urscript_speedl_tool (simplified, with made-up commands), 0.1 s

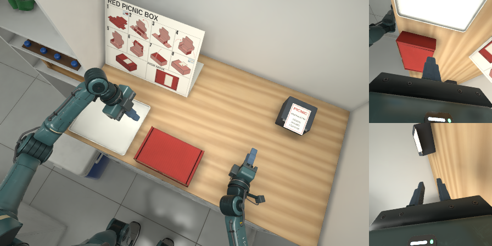R 241 853 187, 45 31 84, -17 95 -26, 31. L -177 805 313, 38 90 -19, 44 0 90, 0. Base. Camera 967, 0 94 34, 100 0 0

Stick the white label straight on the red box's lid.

right: speedl(in_tool([0.153, 0.013, 0.141, 0.56, 0.18, -0.04]), a=5)
right: rq_move(182)
left: speedl(in_tool([0.000, 0.000, 0.000, 0.00, 0.00, 0.00]), a=5)
left: rq_move(255)
set_base([0.000, 0.000, 0.00])
